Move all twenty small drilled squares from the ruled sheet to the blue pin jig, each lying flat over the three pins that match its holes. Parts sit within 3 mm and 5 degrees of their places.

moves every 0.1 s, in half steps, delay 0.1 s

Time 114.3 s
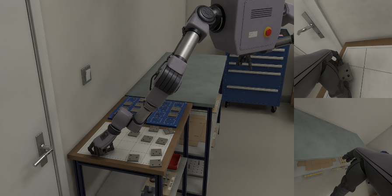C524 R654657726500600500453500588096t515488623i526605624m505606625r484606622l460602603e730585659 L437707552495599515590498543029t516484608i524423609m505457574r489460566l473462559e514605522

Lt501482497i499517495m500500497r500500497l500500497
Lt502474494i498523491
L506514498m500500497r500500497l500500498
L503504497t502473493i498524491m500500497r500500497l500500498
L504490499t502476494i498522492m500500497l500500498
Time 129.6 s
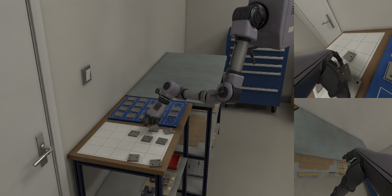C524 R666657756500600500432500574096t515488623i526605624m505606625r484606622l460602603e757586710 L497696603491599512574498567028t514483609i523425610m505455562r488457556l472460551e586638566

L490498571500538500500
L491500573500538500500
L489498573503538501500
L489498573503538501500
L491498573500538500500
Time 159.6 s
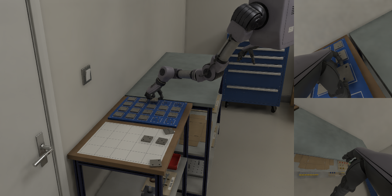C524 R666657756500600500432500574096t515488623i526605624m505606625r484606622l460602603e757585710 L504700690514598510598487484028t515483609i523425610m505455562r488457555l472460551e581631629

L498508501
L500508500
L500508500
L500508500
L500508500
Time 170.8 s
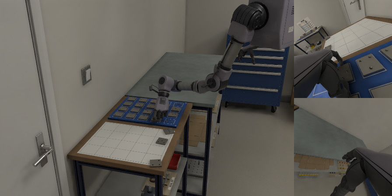C524 R666657757500600500432500574096t515488623i526605624m505606625r484606622l460602603e757586710 L505703629485599504514498599030t515485609i524424609m505455563r488457555l472460551e582639608

L501476497t500502501i500498502m500500501r500500501l500500501
L501474491t500505505i500495507m500501505r500501505l500501504
L499474479t500504506i500495506m500502507
L498482456500496500500m500501507r500501505l500501505
L499490435500494500500m500500506r500501505l500501504
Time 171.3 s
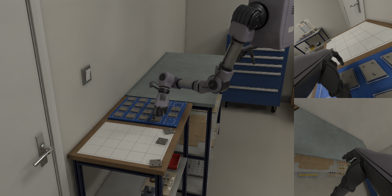C524 R666657757500600500432500574096t515488623i526605624m505606625r484606622l460602603e757585711 L505697626485599505516498599037t515489614i524418615m505457569r488458560l473461554e583640604

L497496412500492500500r500501505l500501504
L497500399500490500500m500499503r500501504l500501503
L497500398500488500500
L498500397500488500500m500500501
L498500395500490500500
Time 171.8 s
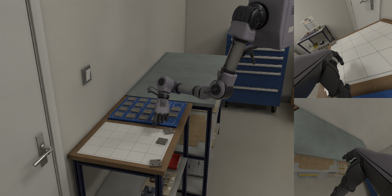C524 R666657757500600500432500574096t515488623i526605624m505606625r484606622l460602603e757585711 L504696601484599503506497600037t515490615i524418616m505456574r489460566l473462559e582640584

L498500395500490500500
L496500396500490500500
L497500398499490498500
L497498398499488498500
L497498393500488500500
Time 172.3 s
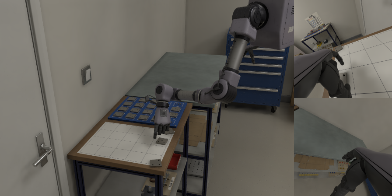C524 R666657757500600500432500574096t515488623i526605624m505606625r484606622l460602603e757585711 L503696572485599502497498600037t515490615i524418616m505457574r489460566l473462560e578632558

L497498393500490500500
L498500395500490500500
L497500398500490500500
L497498399499490498500
L499500410499490498500
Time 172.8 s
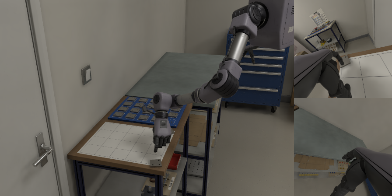C524 R666657756500600500432500574096t515488623i526605624m505606625r484606622l460602603e757585711 L502696544484599500487498599037t515490615i524418616m505457574r489460566l473462560e573615536

L497506425500492500500
L500520445500494500500
L500528464
L501520485
L500508494
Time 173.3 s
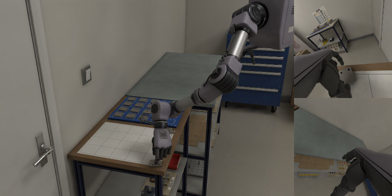C524 R666657757500600500432500574096t515488623i526605624m505606625r484606622l460602603e757585710 L501700528485599500481497598037t515490615i524418616m505457574r489460566l473462560e571609531

hold
hold
hold
L501514502
L499526503
L501528504
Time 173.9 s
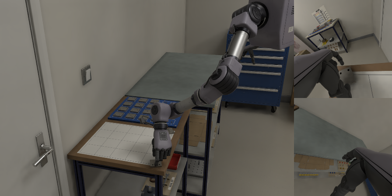C524 R666657756500600500432500574096t515488623i526605624m505606625r484606622l460602603e757585710 L501702527485599499481498598037t515490615i524418616m505457574r489460566l473462560e571611533

L501520502t501498498i500502498
L500516500t501495493i500505494
L502518499i500505495
L503520501500498500500t500495496i500505497
L503518501t499500500i500501500
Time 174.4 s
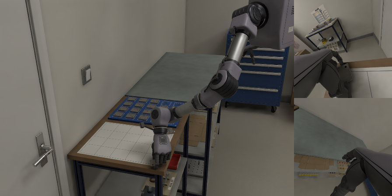C524 R666657756500600500432500574096t515488623i526605624m505606625r484606622l460602603e757586710 L501707527485599499481498598031t516485609i524422610m505457574r489460566l473462560e573616538

Lt500491500i499509499m500500498r500500499l500500499
L505516502t502482497i499518495m500500497r500500497l500500497
Lt502475494i498524491m500500497
L506514500t503476495i498521492m500500497r500500497l500500498
L506504500t503477495m500500497r500500497l500500498
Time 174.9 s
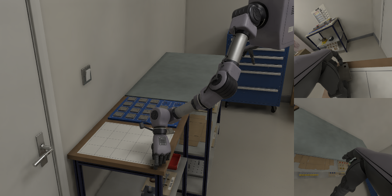C524 R666658756500600500432500574096t515488623i526605624m505606625r484606622l460602603e757586710 L500707528484599499481498598027t514483607i524424608m505457572r489460564l473462557e573617539

L506490500t503479495i499520493m500500497l500500498
L508474504500504500500t503481495i499519493m500500497r500500497l500500498
L504460511498508501500t503482495i499518494m500500497l500499498
L504458524498514501500t503484496i499516495m500500497r500499497l500499498
L507462540500522500500t503485496i499515495m500500497l500499498
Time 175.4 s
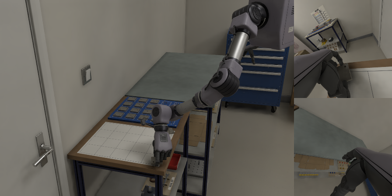C524 R666657756500600500432500574096t515488623i526605624m505606625r484606622l460602603e757585711 L502702529484599499483498599027t514482608i524424609m505456567r489460559l473462554e572612533

L513474550502530499500t503486497m500500497r500499498l500499498
L513482557501536497500t503487497i499514496m500499498r500499498
L514492561499536498500i499513496l500499499
L513498563500536500500t502487497m500499499r500499499l500499499
L513500563502536499500
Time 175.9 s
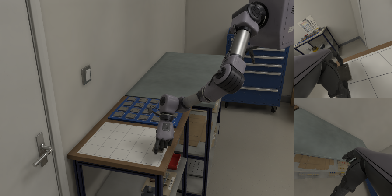C524 R666657756500600500432500574096t515488623i526605624m505606625r484606622l460602603e757585711 L505696542485599503511498599027t514483608i524424609m505456563r488458556l472460551e576608528

L513500561502536499500t502488497r500499500
L513500561501536502500
L515502562501538502500
L514502561500536500500
L513500561500536500500
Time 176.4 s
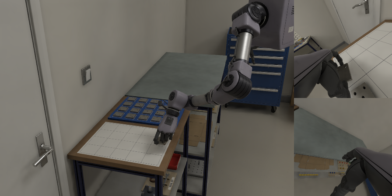C524 R666657757500600500432500574096t515488623i526605624m505606625r484606622l460602603e757585710 L509696560487599508545498589028t514483608i524424609m505455562r488457556l472460551e585615531

L511498564502536499500
L513500563502538499500
L513500561501538502500
L514500561501536502500
L513500563502536499500
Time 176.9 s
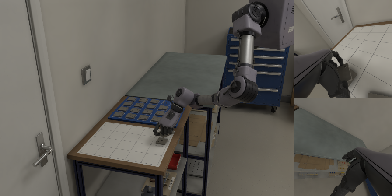C524 R666657756500600500432500574096t515488623i526605624m505606625r484606622l460602603e757585710 L513696577491599512573498569028t514483608i524424609m505455562r488457556l472460551e593622536

L513498561502536499500
L512498559500536500500
L513500561500536500500
L512500566502536499500
L513498561502536499500
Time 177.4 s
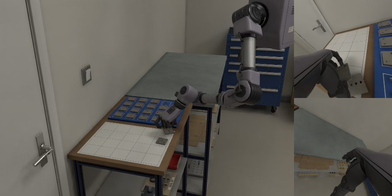C524 R666657756500600500432500574096t515488623i526605624m505606625r484606622l460602603e757586710 L517696594496599514592498540028t514483608i524424609m505455562r488457556l472460551e600628542

L513498561500536500500
L513500561501536502500
L513500563502536499500
L513500561502536499500
L510500554502532499500
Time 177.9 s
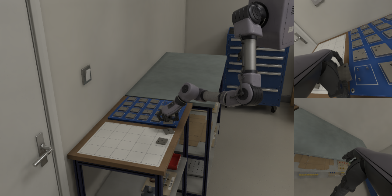C524 R666657756500600500432500574096t515488623i526605624m505606625r484606622l460602603e757586710 L521696611501599515600498507028t514483608i524424609m505455562r488457556l472460551e605634551

L510502547500528500500
L507504532500520500500
L505508520502512499500
L503506508
L501504504500502500500
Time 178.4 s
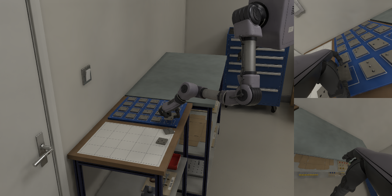C524 R666657757500600500432500574096t515488623i526605624m505606625r484606622l460602603e757585710 L523697622504599515599498484028t514483608i524424609m505455562r488457556l472460551e606637558

hold
hold
hold
L501500502500498500500
L502502506499494498500
L502504506499492498500
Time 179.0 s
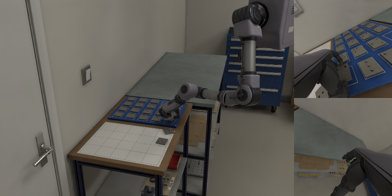C524 R666657756500600500432500574096t515488623i526605624m505606625r484606622l460602603e757585710 L523698623504599515599498484028t514483608i524424609m505455562r488457556l472460551e607637558

L501506504
L500508500
L499510498
L500510500
L500508500
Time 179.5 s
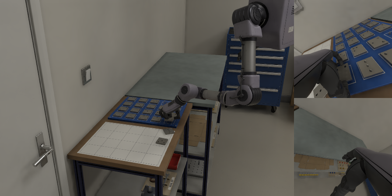C524 R666657756500600500432500574096t515488623i526605624m505606625r484606622l460602603e757585710 L524700623505599515599497487028t514483608i524424609m505455562r488457556l472460551e608638561

L500508500
L500510500
L500512500
L499510498
L499506498
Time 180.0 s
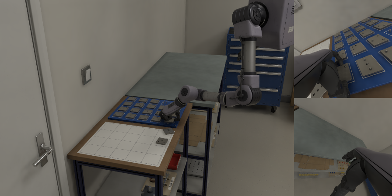C524 R666657757500600500432500574096t515488623i526605624m505606625r484606622l460602603e757585710 L524703624505599515599497487028t514483608i524424609m505455562r488457556l472460551e608639562

hold
hold
Lt501494499i499506498
L500496500t500499500i500501500
L500492500500502500500t500501500i500499500
L500488500
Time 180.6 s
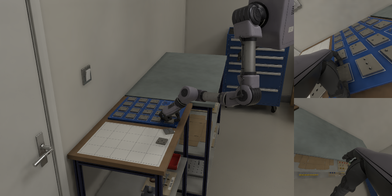C524 R666657757500600500432500574096t515488623i526605624m505606625r484606622l460602603e757585710 L524703624505599515599497487029t514484609i524423610m505455562r488457556l472460551e608639562

L499482498501504502500t500501500
L499476498501506502500t500503502i500497503m500501503r500501502l500501502
L497472492t501506506i501494508m500501507r500502506l501502505
L494472483t501504505i500495506m500502507r500503507l501503506
L489484462499502498500m500501507r500502506l500501505
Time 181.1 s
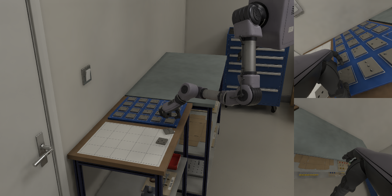C524 R666657757500600500432500574096t515488623i526605624m505606625r484606622l460602603e757585710 L523697622504599515599498484036t514488612i524418615m505456567r488459560l473461554e607637559

L486494439499504498500t501501502m500500505r500501504l500500504
L479498420500504500500t501500501r500500503
L476498413502504499500m500499502
L475500409502504499500
L475500407500506500500
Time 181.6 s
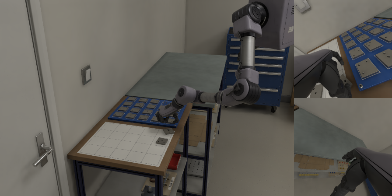C524 R666657757500600500432500574096t515488623i526605624m505606625r484606622l460602603e757585711 L518696603506599515598497480037t516489615i524418616m505456574r489460566l473462559e597625539

L476500407
L475500409500504500500
L478504417500504500500
L482508428501504502500
L488518451
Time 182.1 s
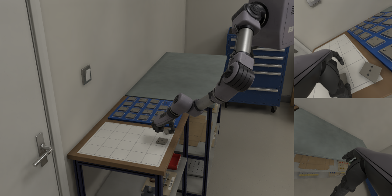C524 R666657756500600500432500574096t515488623i526605624m505606625r484606622l460602603e757585711 L511696580506599514597498476037t516489615i524418616m505456574r489460566l473462559e582603522

L493528468500502500500
L497522486
L498510494
hold
hold
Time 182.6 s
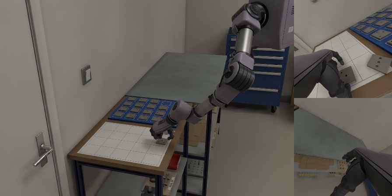C524 R666657756500600500432500574096t515488623i526605624m505606625r484606622l460602603e757585711 L510701573506599515597498475037t516489615i524418616m505456574r489460566l473462559e582603522

hold
L501512502
L503524501500498500500
L503526501
L500520500t500499498i500502498
L500516500t500495493i500505493
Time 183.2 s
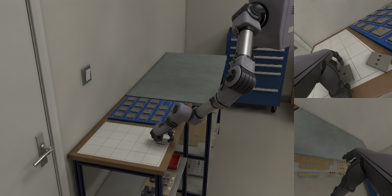C524 R667657757500600500432500574096t515488623i526605624m505606625r484606622l460602603e757586710 L510705574506599515597498476037t516489615i524418616m505456574r489460566l473462559e585608524

L502518499t500495494i500505494
L504520499t500495497i500505497
L502518499t499500500i500501500
Lt500491500i499509499m500500499r500500499l500500499
Lt501482497i499517495m500500497r500500497l500500497
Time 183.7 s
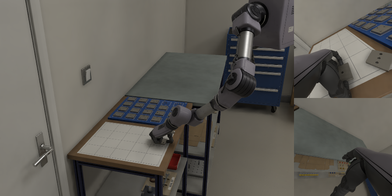C524 R666657756500600500432500574096t515488623i526605624m505606625r484606622l460602603e757585710 L510707574506599515597498475029t516484608i524423609m505456574r489460566l473462559e587611527

Lt501474494i498524491
Li498522491m500500497r500500497l500500498
L503504497t502475493m500500497r500500497l500500498
L503490497t502477495i499520493m500500497l500500498
L504474505500504500500t502480495i498519493m500500497r500500497l500500498
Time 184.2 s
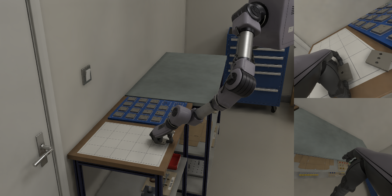C524 R666657757500600500432500574096t515488623i526605624m505606625r484606622l460602603e757586710 L510707574506599515597497476027t515483608i524425608m505456570r489460562l473462556e586611526

L502460518501508502500t503482495i499518494m500500497l500499498
L501458540501514502500t503484496i499516495m500500497r500499497l500499498
L505462558500522500500t503486497i499514496m500500497l500499498
L507472576500530500500t503487497i499513496m500500497r500499498l500499498
L507482588500534500500t503488497m500499498r500499499
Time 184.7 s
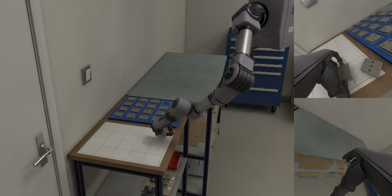C524 R666657756500600500432500574096t515488623i526605624m505606625r484606622l460602603e757585711 L511699581507599514594498466027t514483609i524424609m505456565r488459558l473461553e582605523

L509492594499536498500i499512496r500499499l500499499
L509496594499536498500m500499499r500499499
L507496595500538500500t502489498r500499499
L506498593500536500500
L507498595500536500500
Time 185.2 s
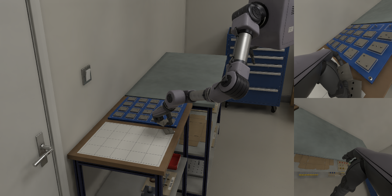C524 R666657757500600500432500574096t515488623i526605624m505606625r484606622l460602603e757586710 L514696606511599510578498437028t515483609i524424609m505455563r488458556l472460551e582617534

L509498594500538500500
L509498594500538500500
L506498591500536500500
L506500591500536500500
L506498593500536500500
